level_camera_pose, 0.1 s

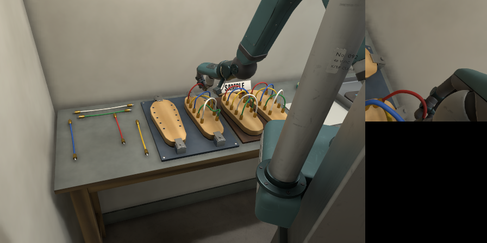R 106 514 884, -4 92 39, -66 -32 68, 0, tips 16 39 124, 21 53 124, 4 50 122. Base. Camera 612, 4 61 79, 100 -6 0
R527629471496592539434468568000t500500500i500500500m500500500 B500500500

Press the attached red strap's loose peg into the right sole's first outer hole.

R527629471488594533445466576000t501501499i500497499
